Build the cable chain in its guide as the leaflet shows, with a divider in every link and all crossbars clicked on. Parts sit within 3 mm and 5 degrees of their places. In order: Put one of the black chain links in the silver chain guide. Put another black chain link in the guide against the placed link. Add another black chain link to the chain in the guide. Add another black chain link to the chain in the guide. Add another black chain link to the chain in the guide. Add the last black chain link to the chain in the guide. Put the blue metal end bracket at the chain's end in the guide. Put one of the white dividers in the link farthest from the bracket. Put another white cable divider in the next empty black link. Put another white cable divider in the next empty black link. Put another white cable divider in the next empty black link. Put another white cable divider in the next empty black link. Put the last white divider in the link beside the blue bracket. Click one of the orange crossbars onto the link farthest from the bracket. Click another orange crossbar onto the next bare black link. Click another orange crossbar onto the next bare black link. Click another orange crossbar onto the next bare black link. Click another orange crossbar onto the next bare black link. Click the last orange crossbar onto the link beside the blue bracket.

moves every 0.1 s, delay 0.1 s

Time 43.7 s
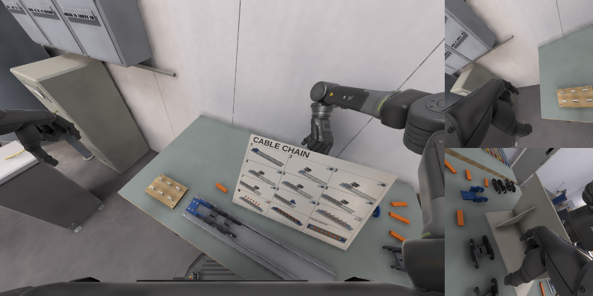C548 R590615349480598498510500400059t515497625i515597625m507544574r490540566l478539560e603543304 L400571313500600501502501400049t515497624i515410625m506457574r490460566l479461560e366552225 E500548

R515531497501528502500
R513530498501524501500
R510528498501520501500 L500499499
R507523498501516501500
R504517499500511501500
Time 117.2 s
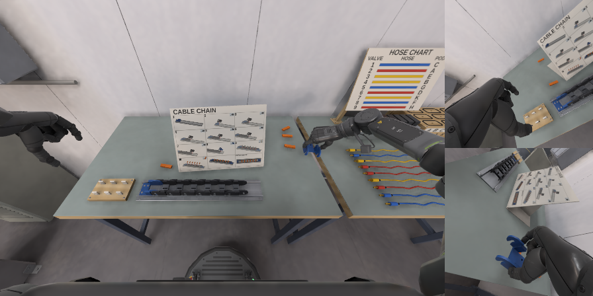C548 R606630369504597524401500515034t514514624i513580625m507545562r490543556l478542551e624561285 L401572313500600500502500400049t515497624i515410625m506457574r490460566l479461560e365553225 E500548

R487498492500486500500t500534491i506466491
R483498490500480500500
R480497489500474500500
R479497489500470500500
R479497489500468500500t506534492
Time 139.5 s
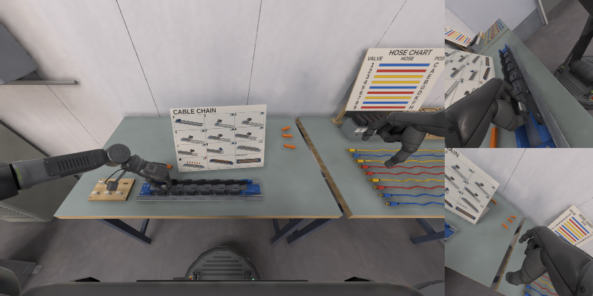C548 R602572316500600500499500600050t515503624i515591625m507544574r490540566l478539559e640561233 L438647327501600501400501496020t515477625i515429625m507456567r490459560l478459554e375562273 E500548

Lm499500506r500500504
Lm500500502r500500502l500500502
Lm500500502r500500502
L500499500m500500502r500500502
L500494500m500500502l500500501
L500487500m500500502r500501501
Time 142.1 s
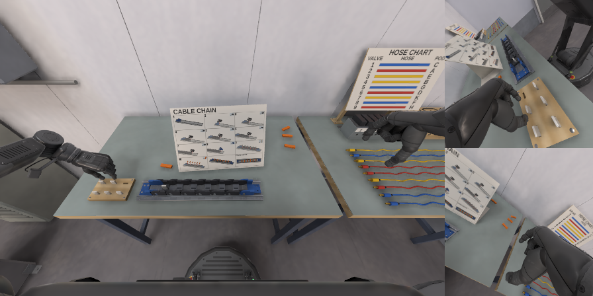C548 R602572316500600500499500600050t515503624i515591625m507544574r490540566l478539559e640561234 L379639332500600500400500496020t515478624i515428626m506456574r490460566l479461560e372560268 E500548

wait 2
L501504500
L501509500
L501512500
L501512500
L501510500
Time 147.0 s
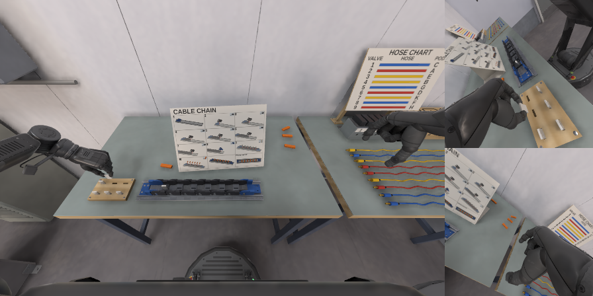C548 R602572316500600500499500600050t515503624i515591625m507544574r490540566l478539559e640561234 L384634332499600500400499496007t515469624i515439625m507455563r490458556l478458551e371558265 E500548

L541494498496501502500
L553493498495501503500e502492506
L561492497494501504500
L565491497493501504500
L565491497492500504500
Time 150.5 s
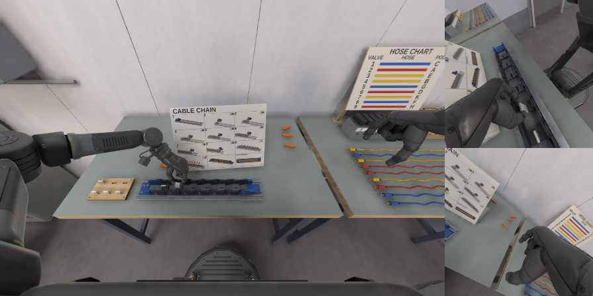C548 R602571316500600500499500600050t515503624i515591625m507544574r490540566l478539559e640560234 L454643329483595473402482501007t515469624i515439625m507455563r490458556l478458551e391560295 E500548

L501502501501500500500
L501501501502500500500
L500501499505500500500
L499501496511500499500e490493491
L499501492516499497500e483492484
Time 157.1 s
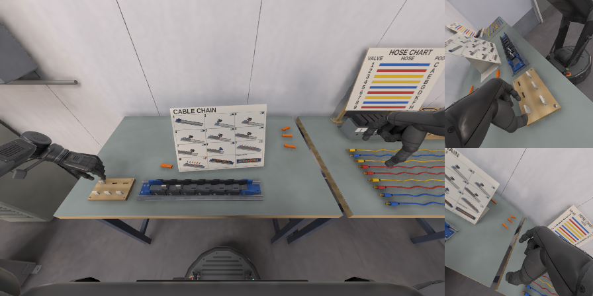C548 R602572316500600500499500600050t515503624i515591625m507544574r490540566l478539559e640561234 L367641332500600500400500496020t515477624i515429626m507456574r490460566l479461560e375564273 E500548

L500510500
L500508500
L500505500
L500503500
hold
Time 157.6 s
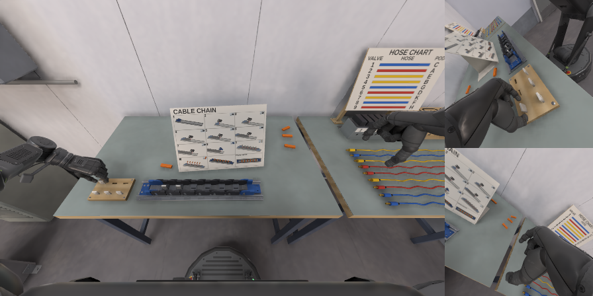C548 R602572316500600500499500600050t515503624i515591625m507544574r490540566l478539559e640561234 L367646332500600501400500497020t515477624i515429626m507456574r490460566l479461560e377567275 E500548

hold
hold
L501499499500499501500t501496500i500505500
hold
Lt500496500i499505500
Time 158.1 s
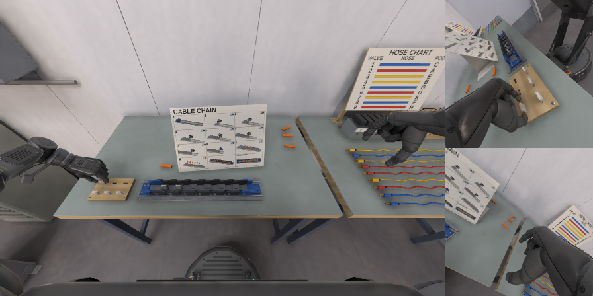C548 R602572316500600500499500600050t515503624i515591625m507544574r490540566l478539559e640561234 L367647332499600501400499496017t515475624i515431626m507456574r490460566l479461560e377567275 E500548

Lt500497501i500506500
Lt500497500i500506500
Lt500496500i501506500
Lt500495500i501506500
Lt500499500i500502500
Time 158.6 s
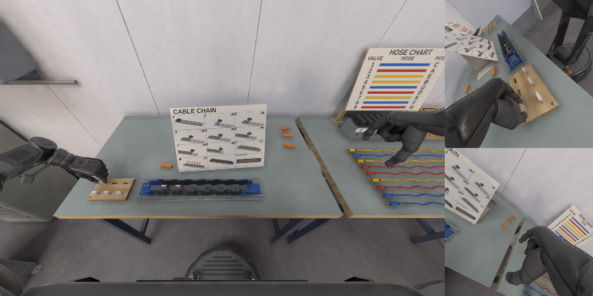C548 R602572316500600500499500600050t515503624i515591625m507544574r490540566l478539559e640561234 L367647332499600501400499496009t515471625i516438626m507456574r490460566l479461560e377567274 E500548

Lt500495498i501507497m500500499r500500499l500500499
Lt501489496i502512495m500500497r500500497l500500497
L500497500t501485496i502515495l501500497
L500493500t501486496i502513496m500500497r500500497
L500487500m500500497r500500497l501499497
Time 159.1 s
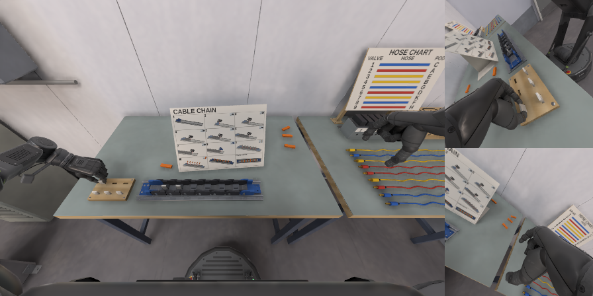C548 R602572316500600500499500600050t515503624i515591625m507544574r490540566l478539559e640561234 L367646332499600501400499496007t515470624i516440625m507456571r490460563l479461557e376566274 E500548

L500484499m500500497
L500484499i502514495m500500497r500500497
L500485500m500500497r500500497l500500498e497490498
L500484500
L501483500m500500497r500499497l500500498
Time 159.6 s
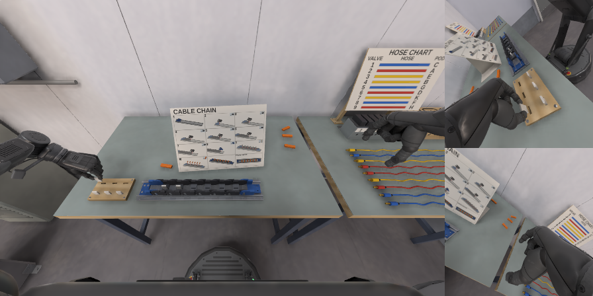C548 R602572316500600500499500600050t515503624i515591625m507544574r490540566l478539559e640561234 L367639332499600501400499496007t515470624i516440625m507456567r490460559l479460554e374563272 E500548

L501486500
L501490500m500500497l500499499
L500495500
Lm500499498r499499499l500499499
hold
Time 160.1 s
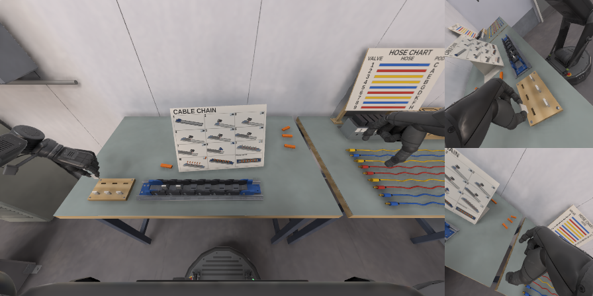C548 R602572316500600500499500600050t515503624i515591625m507544574r490540566l478539559e640561234 L367634332499600501400499496007t515470624i516440625m507455563r490459557l478459551e373560270 E500548

hold
L509498500r500498499l500499500
L520497499499500500500
L532496498498500501500
L541495498498500501500
L553494498497501502500e496491493
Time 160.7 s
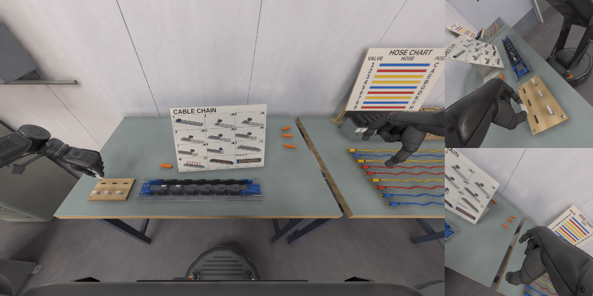C548 R602572316500600500499500600050t515503624i515591625m507544574r490540566l478539559e640561234 L374633332499600499400499496008t515470624i516440625m507455563r490457556l478458551e372558267 E500548

L561494498496501502500e499491499
L567493498495500502500
L567494498494500503500
L567494498494500503500
L565493498494500503500e511495523
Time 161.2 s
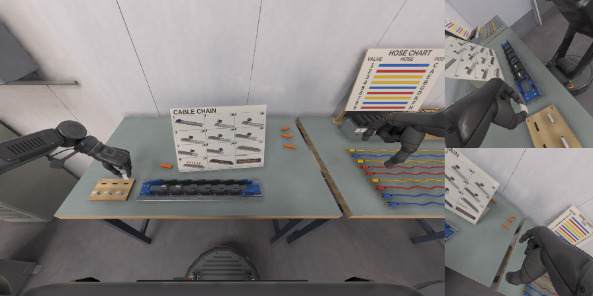C548 R602572316500600500499500600050t515503624i515591625m507544574r490540566l478539559e640561233 L409631331493599490400493497008t515470624i516440625m507455563r490457556l478458551e372556269 E500548

L566493498494500503500e515494528
L565494498494501503500e519495532
L566494498495501503500e523494535
L566495498495500502500e527495536
L563498497495500502500e529497534
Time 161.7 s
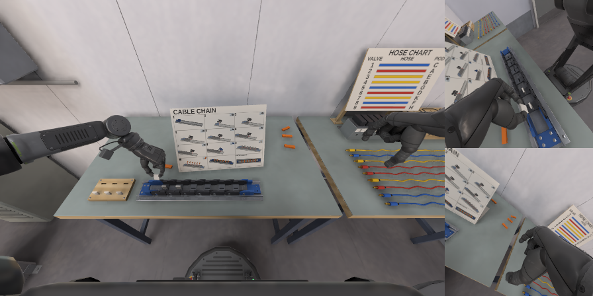C548 R602572316500600500499500600050t515503624i515591625m507544574r490540566l478539559e640561233 L442627330487597480401487499007t515470624i516440625m507455563r490457556l478458551e383552286 E500548

L557501497496500502500e531499533
L547506497497500502500
L537509498498500501500
L525512498
L514513499
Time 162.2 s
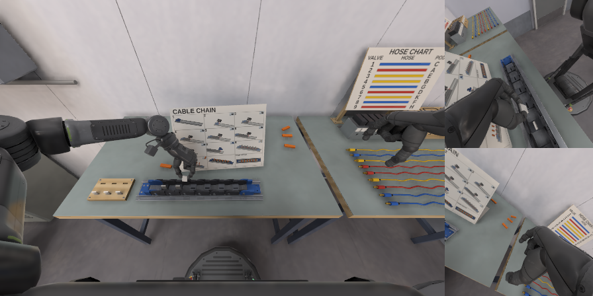C548 R602572316500600500499500600050t515503624i515591625m507544574r490540566l478539559e639560233 L468630328483595474401483501007t515470624i516440625m507455563r490457556l478458551e396553299 E500548

L505511499500500500500
L501507500
L499503500
hold
L499500499
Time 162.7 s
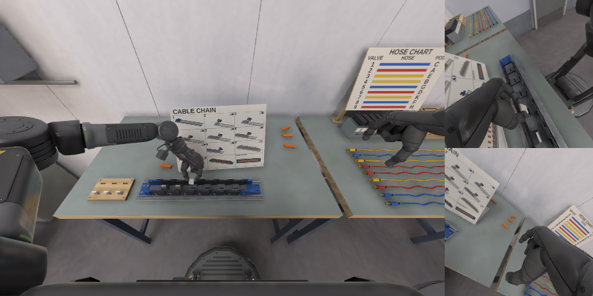C548 R602572316500600500499500600050t515503624i515591625m507544574r490540566l478539559e639560234 L470634329483595474402483501007t515470624i516440625m507455563r490457556l478458551e398555301 E500548

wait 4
L498500500
L498500499
L498500499
L498499499
hold
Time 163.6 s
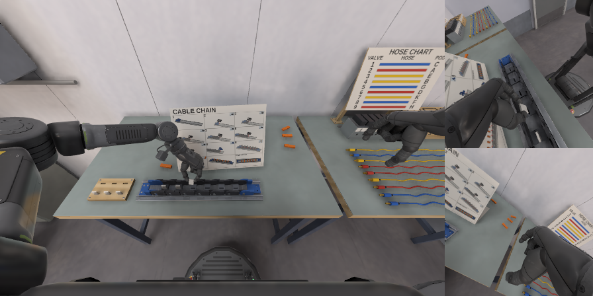C548 R602572316500600500499500600050t515503624i515591625m507544574r490540566l478539559e639561233 L470634328483595474401483501007t515470624i516440625m507455563r490457556l478458551e398556300 E500548

hold
hold
L499506500
L499513500500501500500
L499516500t502487496i502513495e505506503
L499515500
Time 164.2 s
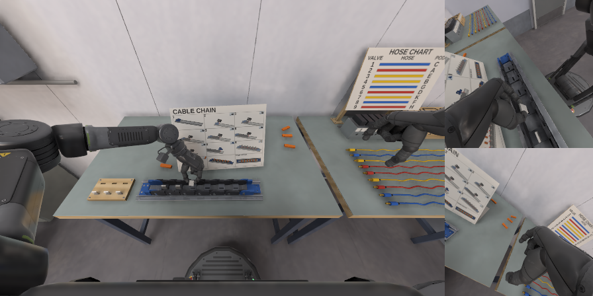C548 R602572316500600500499500600050t515503624i515591625m507544574r490540566l478539559e639561234 L470638328483595474402483501007t515470624i516440625m507455563r490457556l478458551e398557301 E500548

L499513499
L499510499
L499505500
L500503501
L501502501
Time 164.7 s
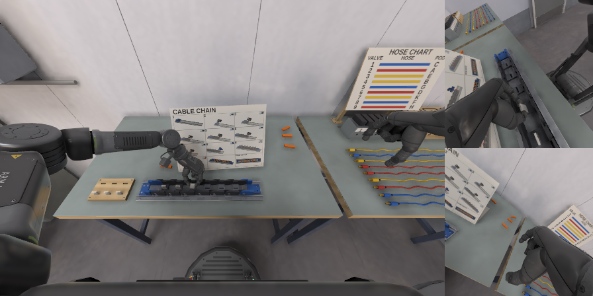C548 R602572316500600500499500600050t515503624i515591625m507544574r490540566l478539559e639561233 L470644329483595474402483501008t516470624i516440625m507455563r490457556l478458551e400560302 E500548

L501501501501500500500
L501501501503500500500
L500501500505500500500
L499501496510500499500
L498500492516499498500
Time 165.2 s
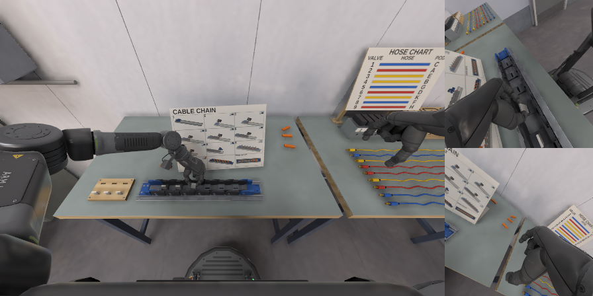C548 R602572316500600500499500600050t515503624i515591625m507544574r490540566l478539559e639561233 L471645329483597481402483500008t516470624i516440625m507455563r490457556l478458551e399560301 E500548

L496501490518499493500
L495500491517499488500e474500478
L494502494510499488500
L495502498504500491500
L497503500500500495500
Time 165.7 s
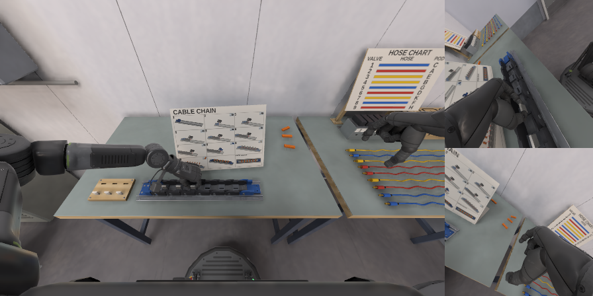C548 R602572316500600500499500600050t515503624i515591625m507544574r490540566l478539559e640561234 L470646327498600504400498496008t516470624i516440625m507455563r490457556l478458551e388561292 E500548

hold
hold
hold
hold
Lt501490497i502510497
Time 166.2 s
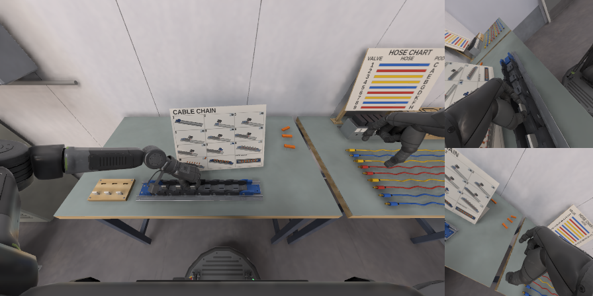C548 R602572316500600500499500600050t515503624i515591625m507544574r490540566l478539559e639561233 L469647327500600503400500496008t516470624i516440625m507455563r490457556l478458551e387562291 E500548

Lt500497499i500503499
Lt500501500i500499500
Lt500501500i500499500
Lt500502500i500498500
Lt500502500i500498500
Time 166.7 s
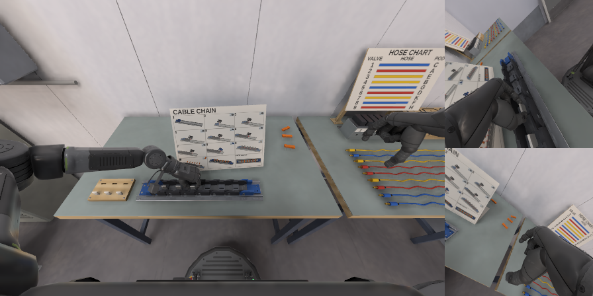C548 R602572316500600500499500600050t515503624i515591625m507544574r490540566l478539559e639561233 L469647327500600503400500496010t516472624i516438625m507455563r490457556l478458551e388562291 E500548

Lt500506500i499493500m500500502r500501501l500501501
Li500492500m500499504r500501502l500500503
Lm499501505r500502506l500501504
Lm499502508r500501504l501502506
Li500499500m499502507r500503504
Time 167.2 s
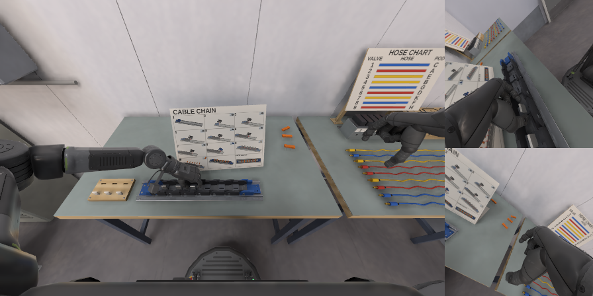C548 R602572316500600500499500600050t515503624i515591625m507544574r490540566l478539559e639561233 L469647327500600503400500496020t516478624i516430625m506456568r490459561l478459555e388562291 E500548

L499499500t499500500m500500502r500502503l500500502
L499497500m500500502r500501503l500500502
L499490500m500500502
L498482500m500500502l501501502
L493472499m500500502r500499501
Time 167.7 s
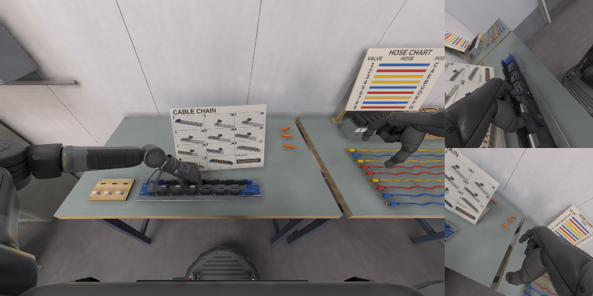C548 R602572316500600500499500600050t515503624i515591625m507544574r490540566l478539559e639561233 L469644327500600503400500496020t515478624i516429625m506457573r490461564l478460559e387561291 E500548

L485465498m500500501r500499501
L465468497r500499501e477486473
L447476496e471488462
L437487495499500500500r500500501
L434494494
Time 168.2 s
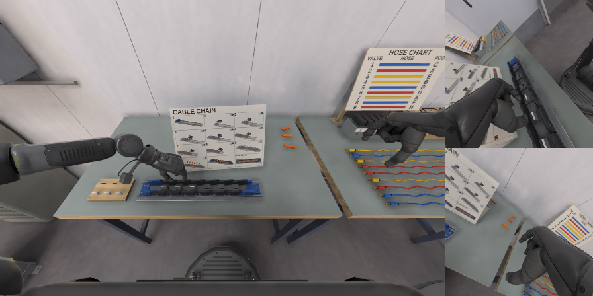C548 R602572316500600500499500600050t515503624i515591625m507544574r490540566l478539559e639561234 L450629325500600503400500496020t515478624i516429625m506457574r490460566l479461560e375554275 E500548

L433498495498500500500
L433500495
L433502495
L435504495e492499477
L439506496499500501500e495498483
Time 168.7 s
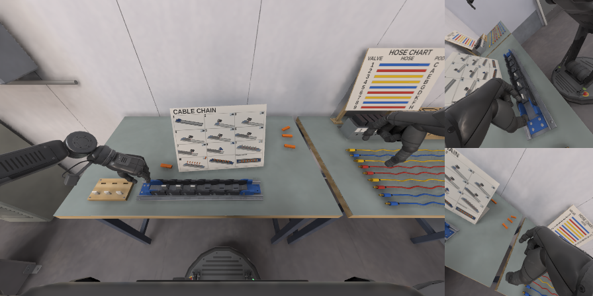C548 R602572316500600500499500600050t515503624i515591625m507544574r490540566l478539559e640561234 L419629322500600502400500496020t515478624i516429625m506457574r490460566l479461560e368555258 E500548

L443507497e497500489
L452511497498500500500
L462514497
L476515499
L486515500
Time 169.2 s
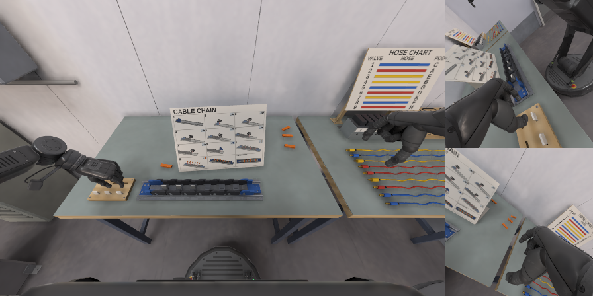C548 R602572316500600500499500600050t515503624i515591625m507544574r490540566l478539559e640561234 L394635320501600500400501495020t515478624i516429625m506457574r490460566l479461560e367556253 E500548

L495511500
L498507500
L500504500500500501500
hold
hold
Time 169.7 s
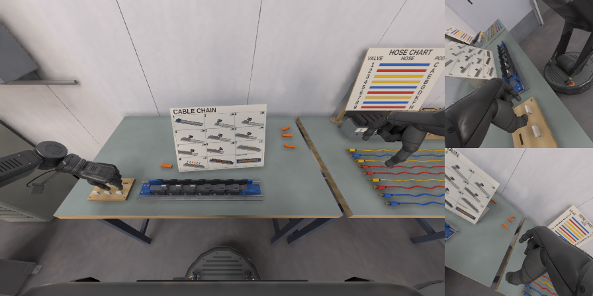C548 R602572316500600500499500600050t515503624i515591625m507544574r490540566l478539559e640561234 L392639320500600500400500496020t515478624i516429625m506457574r490460566l479461560e367556255 E500548

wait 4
L501500501
hold
hold
hold
L501504500
L501509500
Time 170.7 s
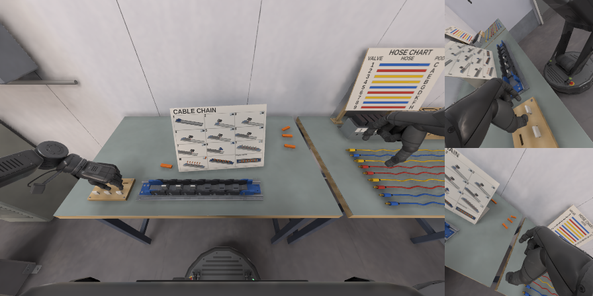C548 R602572316500600500499500600050t515503624i515591625m507544574r490540566l478539559e640561234 L392640320500600500400500496020t515478624i516429625m506457574r490460566l479461560e367557255 E500548

L500512500
L500512501501500500500
L500511500
L500508500
L500505500
